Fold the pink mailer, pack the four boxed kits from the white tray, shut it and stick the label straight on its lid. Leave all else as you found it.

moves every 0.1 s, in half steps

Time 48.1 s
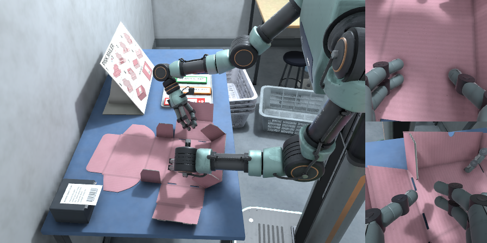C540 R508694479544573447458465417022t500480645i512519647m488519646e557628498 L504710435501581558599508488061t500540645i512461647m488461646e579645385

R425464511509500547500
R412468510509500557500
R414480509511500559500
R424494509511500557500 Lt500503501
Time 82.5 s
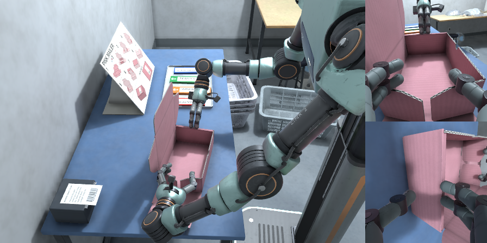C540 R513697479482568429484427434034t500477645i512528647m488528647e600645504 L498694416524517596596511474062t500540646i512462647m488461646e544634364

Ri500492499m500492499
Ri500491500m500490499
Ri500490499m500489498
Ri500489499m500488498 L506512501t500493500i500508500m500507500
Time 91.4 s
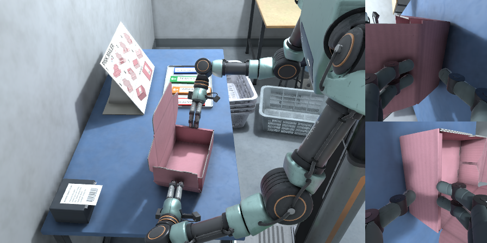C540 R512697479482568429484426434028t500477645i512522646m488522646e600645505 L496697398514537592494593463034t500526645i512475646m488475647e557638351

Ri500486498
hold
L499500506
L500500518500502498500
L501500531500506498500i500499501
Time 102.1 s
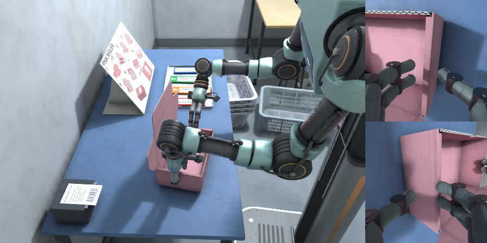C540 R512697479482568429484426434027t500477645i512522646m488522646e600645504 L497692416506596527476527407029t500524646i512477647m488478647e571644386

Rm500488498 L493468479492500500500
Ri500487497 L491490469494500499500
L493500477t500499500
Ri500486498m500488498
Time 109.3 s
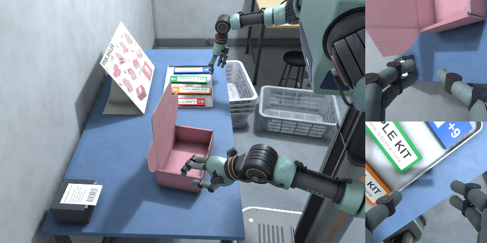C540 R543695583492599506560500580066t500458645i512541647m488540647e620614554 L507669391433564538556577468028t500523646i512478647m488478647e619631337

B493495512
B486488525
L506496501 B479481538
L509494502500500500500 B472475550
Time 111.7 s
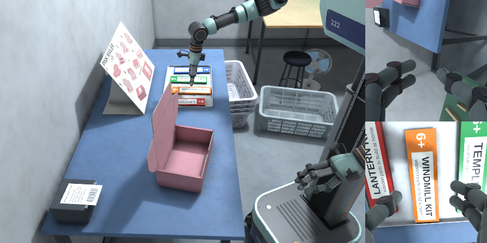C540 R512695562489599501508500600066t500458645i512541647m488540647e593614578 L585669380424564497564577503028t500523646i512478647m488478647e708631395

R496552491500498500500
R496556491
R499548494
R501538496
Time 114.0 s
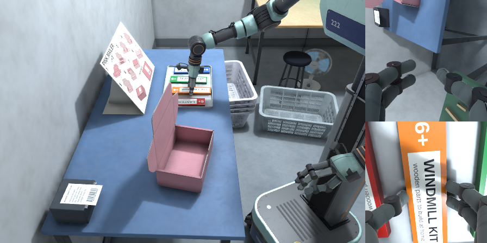C540 R511710560490599501507500600048t500469645i512533647m488533646e592625567 L585669380424564497564577503028t500523646i512478647m488478647e708631395

R502454498
R504442491500494500500
R506438474500486500500
R508444447500472500500
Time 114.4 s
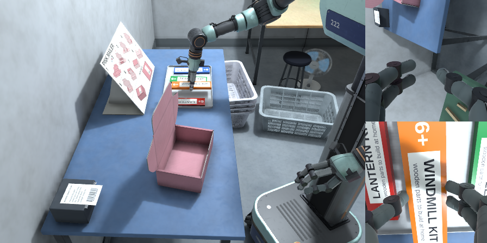C540 R512699558489599501503500600048t500469645i512533647m488533646e593620573 L585669380424564497564577503028t500523646i512478647m488478647e708631395

R511454422500460500500
R516466398500448500500
R521476383500442500500
R526482377500440498500
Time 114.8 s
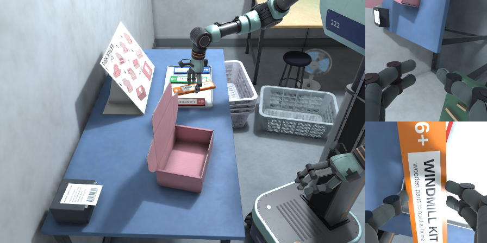C540 R515692537490599497466499594048t500469645i512533647m488533646e594625568 L585669380424564497564577503028t500523646i512478647m488478647e708631395

R527482377500440498500
R527484377500442500500
R525484375498446500500
R519484375500448500500
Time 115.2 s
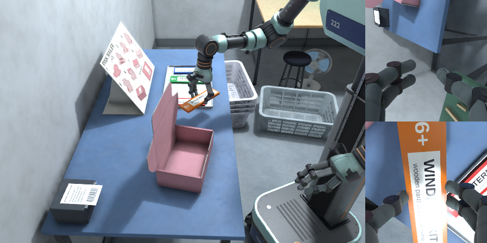C540 R520689510492599493430500571048t500469645i512533647m488533646e596638548 L585669380424564497564577503028t500523646i512478647m488478647e708631395

R511484375500448500500
R505484376500450498500
R501486377500454500500
R491488379500462500500
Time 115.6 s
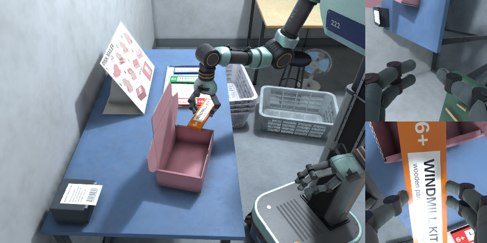C540 R521686483496599491409500541048t500469645i512533647m488533646e596644519 L585669380424564497564577503028t500523646i512478647m488478647e708631395

R479490380500470500500
R464494385500480500500
R452500388498488500500
R443502394
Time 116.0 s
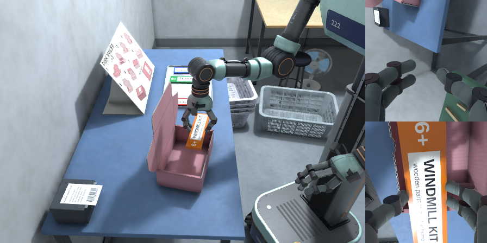C540 R514685457498599490403501525048t500469645i512533647m488533646e587638495 L585669380424564497564577503028t500523646i512478647m488478647e708631395

R443502402
R463500437
R489498480
R500498502498500502500
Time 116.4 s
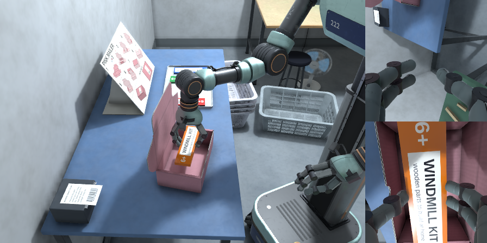C540 R506686443498599490403501525048t500469645i512533647m488533646e578629486 L585669380424564497564577503028t500523646i512478647m488478647e708631395

hold
R501504504
R498538502
R498578502
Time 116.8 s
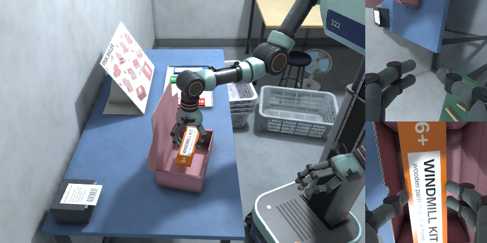C540 R506689443497599490403500525048t500469645i512533647m488533646e578629486 L585669380423564497564577503028t500523646i512478647m488478647e708631395

R501590504
R501578504
R503562503
R503546503
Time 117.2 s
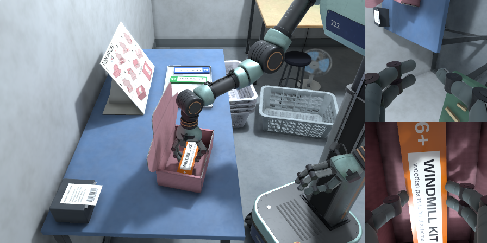C540 R506707443498599490403500525048t500469645i512533647m488533646e574627487 L585669380424564497564577503028t500523646i512478647m488478647e708631395

R502524502
hold
hold
hold
hold
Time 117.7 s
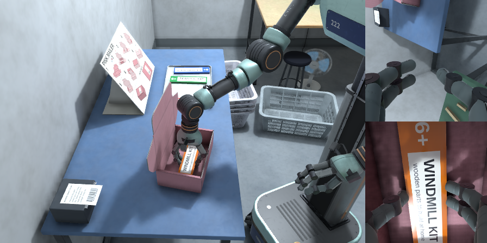C540 R506710443497599490403500525048t500469645i512533647m488533646e573626487 L585669380423564497564577503028t500523646i512478647m488478647e708631395

hold
R501498504
R499498504
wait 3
Rt500517495i500484496m500486497
Rt500502500i500498500m500499500
Rt500499500i500501500m500501500
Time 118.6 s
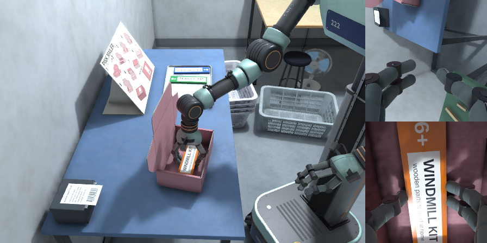C540 R505710444497599490403500525050t500467645i512534647m488534646e573626487 L585669380423564497564577503028t500523646i512478647m488478647e708631395

Rt500498500i500503500m500503500
Rt500498500i500503500m500503500
Rt500497500i500503500m500503500
hold
Rt500497500m500501500
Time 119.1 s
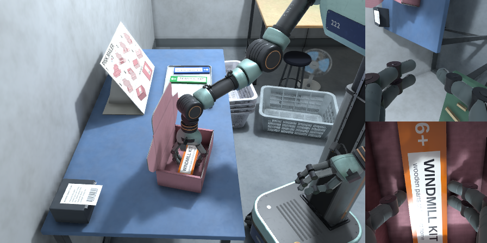C540 R505710444497599490403500525058t500463645i512538647m488538646e573626487 L585669380423564497564577503028t500523646i512478647m488478647e708631395

hold
hold
R502488502
R502466502
R502442502
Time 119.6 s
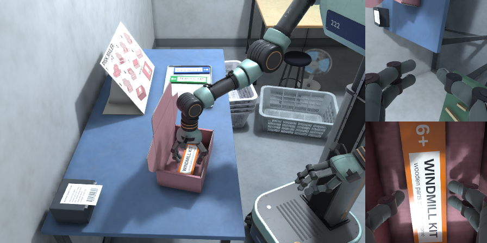C540 R505707444497599490403500525059t500462645i512538647m488538646e574627487 L585669380424564497564577503028t500523646i512478647m488478647e708631395

R502428502
R502420502
R502416502
R511426522
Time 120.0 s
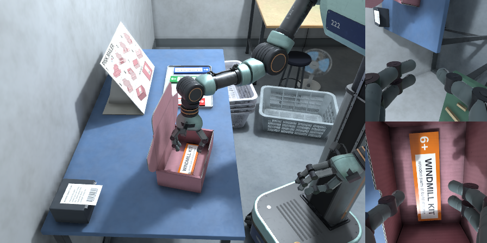C540 R506690444497599489403500525059t500462645i512538647m488538646e578630487 L585669380423564497564577503028t500523646i512478647m488478647e708631395

R537458563
R555488598502502500500
R559496616500506500500
R553500623500516498500
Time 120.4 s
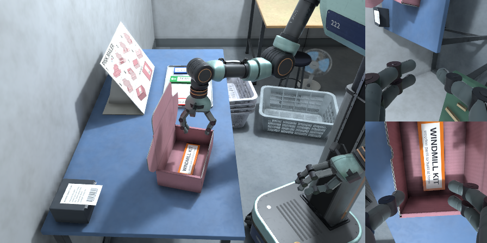C540 R515684461496599489404499527059t500462645i512538647m488538646e590640499 L585669380423564497564577503028t500523646i512478647m488478647e708630395

R535508627502528498500
R514512626502542498500
R494516626500556498500
R480518630500566500500
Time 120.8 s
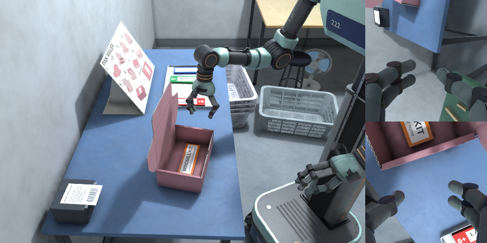C540 R519687489494599491416500554059t500462645i512538647m488538646e594643524 L585669380423564497564577503028t500523646i512478647m488478647e708631395

R467518626500568500500
R460518624500572500500
R456518623500576500500
R456518621500578500500
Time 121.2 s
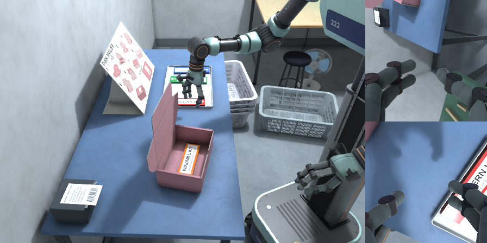C540 R510691516491599495456500590059t500462645i512538647m488538646e590636547 L585669380423564497564577503028t500523646i512478647m488478647e708631395

R456518623500582502500
R463518609500574502500
R481510562500542502500
hold
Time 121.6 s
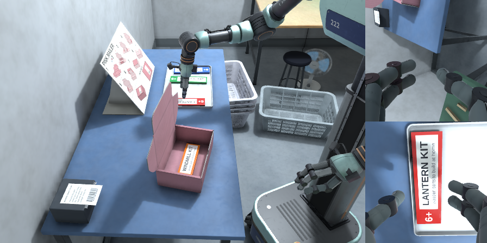C540 R502695538490599500504500600060t500462645i512538647m488538646e585630556 L585669380424564497564577503028t500523646i512478647m488478647e708631395

R504496499
hold
R502506502500500500500
R502532508
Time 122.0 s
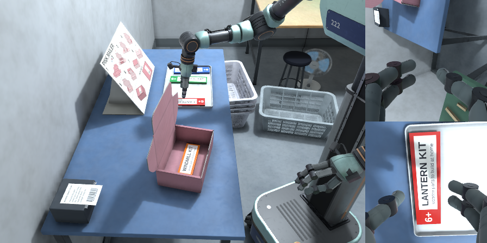C540 R503696538489599500505500600060t500462645i512538647m488538646e586630556 L585669380424564497564577503028t500523646i512478647m488478647e708631395

R502552510
R502556508
R501542506
R502526502
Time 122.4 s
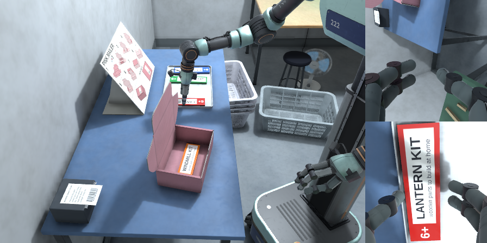C540 R502707539490599500505500600060t500462645i512538647m488538646e585632552 L585669380424564497564577503028t500523646i512478647m488478647e708631395

R502510502
R503500505
R502498510t500499500
R504498516
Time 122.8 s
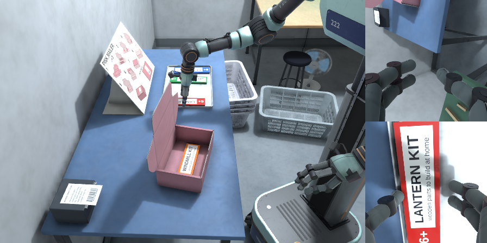C540 R502708540489599500505500600061t500460645i512538647m488538646e585632552 L585669380424564497564577503028t500523646i512478647m488478647e708631395

R502498520
R502498520
R504498518t500502500
R502496510t500503501
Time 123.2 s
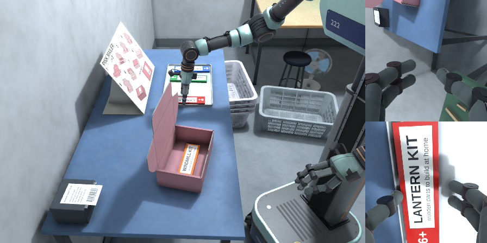C540 R503708544490599500505500600062t500459645i512538647m488538646e585631555 L585669380424564497564577503028t500523646i512478647m488478647e708631395

R500492502
R501484496
R503480493
R503486495t500500499
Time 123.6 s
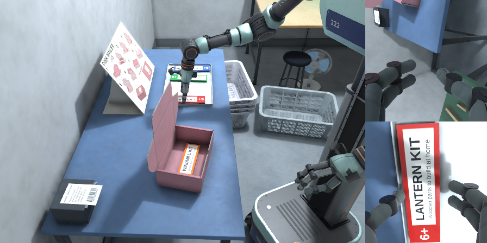C540 R503706544489599500505500600059t500462646i512538647m488538646e586630556 L585669380424564497564577503028t500523646i512478647m488478647e708631395

Rt500499499
hold
Rt500499500
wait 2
R502496498
hold
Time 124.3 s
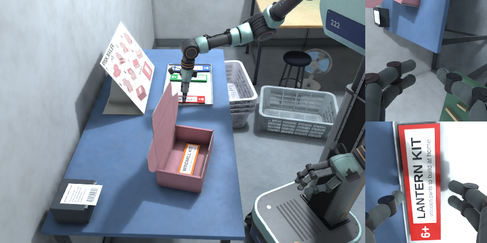C540 R503705544489599500505500600060t500461645i512538647m488538646e586630556 L585669380424564497564577503028t500523646i512478647m488478647e708631395

hold
R503504503
R503508505
hold
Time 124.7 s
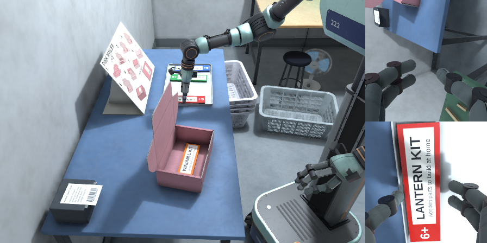C540 R503706544490599500505500600060t500461645i512538647m488538646e586630555 L585669380424564497564577503028t500523646i512478647m488478647e708631395

hold
R502498500
hold
R501498496
R499492469501502496500
R499488443500502492500
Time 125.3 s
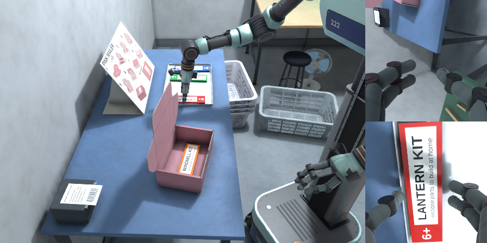C540 R503706542491600500505500600060t500461645i512538647m488538646e585631553 L585669380424564497564577503028t500523646i512478647m488478647e708631395

R497490431500500490500
R495496433500500490500
R497502443500500492500
R500506453500500492500
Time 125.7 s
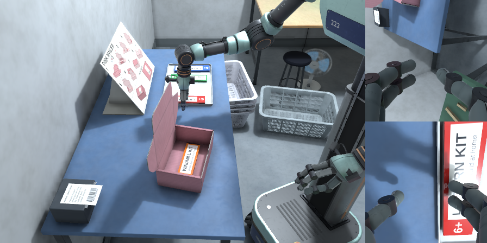C540 R502706527498600500505500600060t500461645i512538647m488538646e580634542 L585669380424564497564576503028t500523646i512478647m488478647e708631395

R501504475
hold
hold
hold
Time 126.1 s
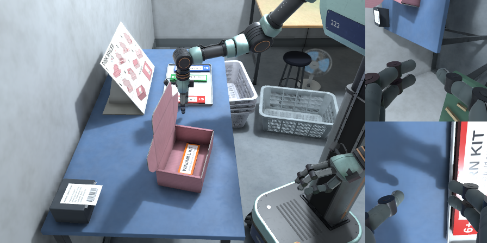C540 R502706524500600500505500600060t500461645i512538647m488538646e579634538 L585669380424564497564577503028t500523646i512478647m488478647e708631395

R502498500
R502500500
R502506502
R503506503
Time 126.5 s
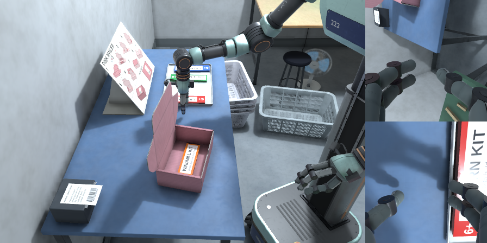C540 R502707524500600500505500600060t500461645i512538647m488538646e579634538 L585669380424564497564577503028t500523646i512478647m488478647e708631395

R501502506
R502500510
R503500512
R504500509
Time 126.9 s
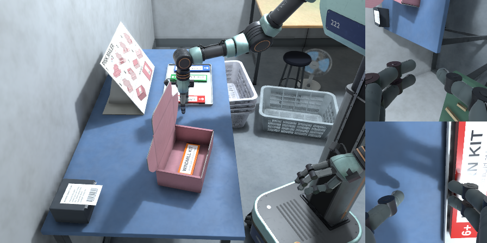C540 R502708526500600500505500600060t500461645i512538647m488538646e579634539 L585669380424564497564577503028t500523646i512478647m488478647e708631395

R503498505
hold
hold
hold
R502498508
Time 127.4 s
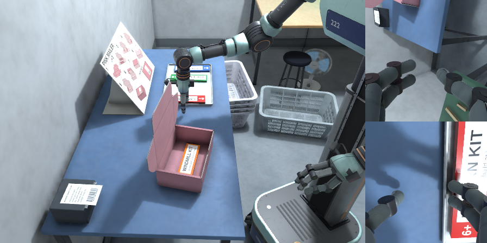C540 R502708527500600500505500600060t500461645i512538647m488538646e579634540 L585669380424564497564577503028t500523646i512478647m488478647e708631395

R501498514i500501499
R502500518
R502498518
hold
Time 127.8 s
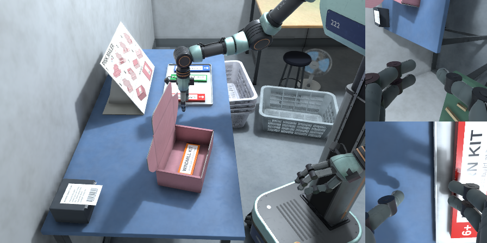C540 R502708530500600500505500600060t500461645i512538646m488538646e579633542 L585669380424564497564577503028t500523646i512478647m488478647e708631395

R502496502
R502488498
R503482503500500502500
R505484532499500506500i500500501
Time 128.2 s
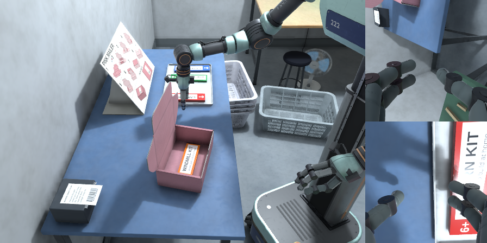C540 R502705531499600500505500600061t500461645i512539646m488538646e580633543 L585669380424564497564577503028t500523646i512478647m488478647e708631395

R508490562500500510500
R509492576501500514500
R508494572501500514500i500499500
R506494546500500508500
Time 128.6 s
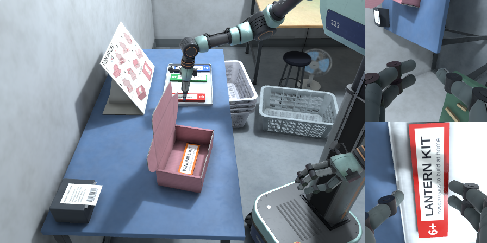C540 R503704546490599501505499600061t500461645i512538647m488538646e586630556 L585669380423564497564577503028t500523646i512478647m488478647e708631395

hold
R500498500
hold
R502500500
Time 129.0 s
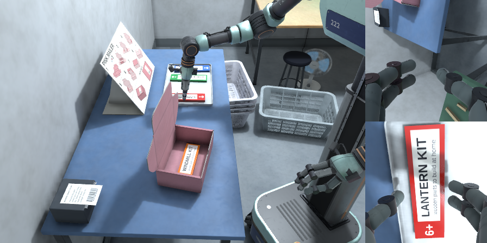C540 R503704547490599501505500600060t500461645i512538647m488538646e586629558 L585669380424564497564577503028t500523646i512478647m488478647e708631395

R502510500
R502522500
R502526500
R504524499
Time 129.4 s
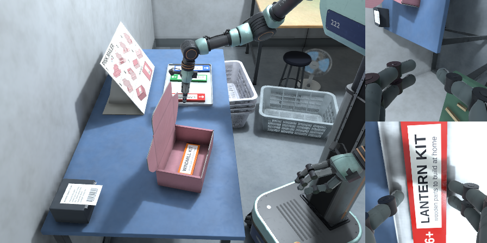C540 R503709547490599501505500600060t500461645i512538647m488538646e586630556 L585669380424564497564577503028t500523646i512478647m488478647e708631395

R502514498
hold
hold
hold
Rt500504500i500496500m500496501
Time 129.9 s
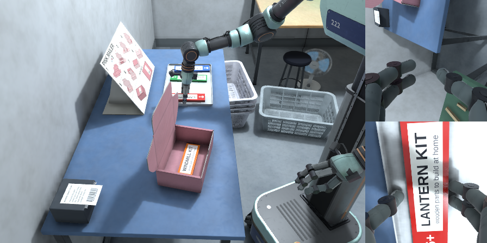C540 R503710547490599501505499600061t500461645i512538647m488538646e585631554 L585669380423564497564577503028t500523646i512478647m488478647e708631395

Rt500511500i500489500m500489501
Rt500508499i500494499m500494500
R502502500t500518496i500487498m500485498
Rt500527491i500478494m500478495
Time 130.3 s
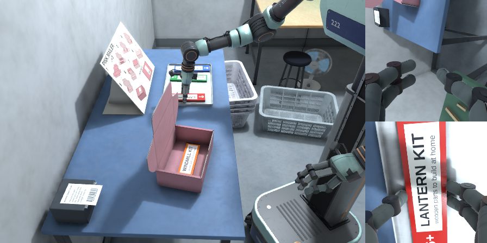C540 R503710547490599502505499600050t500467645i512534647m488535646e585631555 L585669380423564497564577503028t500523646i512478647m488478647e708631395

Rt500529489i500475493m500476494
Rt500530489i500473492m500473493
Ri500473492
R504498499
R502478500
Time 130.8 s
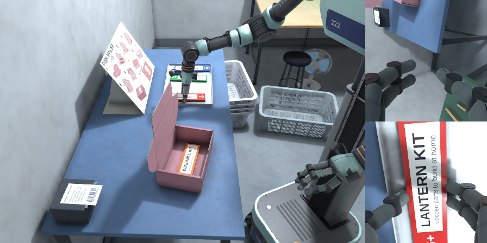C540 R503710547490599501505499600048t500469645i512533646m488534646e585631555 L585669380424564497564577503028t500523646i512478647m488478647e708631395

R502454500
R504438489498494500500
R511436475500484500500
R517442447500468500500
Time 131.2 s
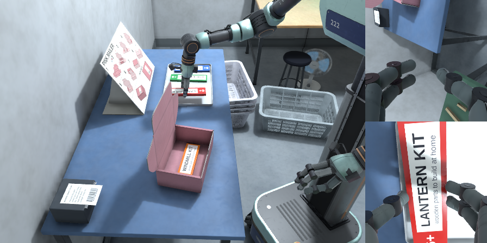C540 R504699544489599500500500600048t500469645i512533646m488534646e587628560 L585669380424564497564577503028t500523646i512478647m488478647e708631395

R524456423500454500500
R532466398500440500500
R540474386500434500500
R543480382500434498500
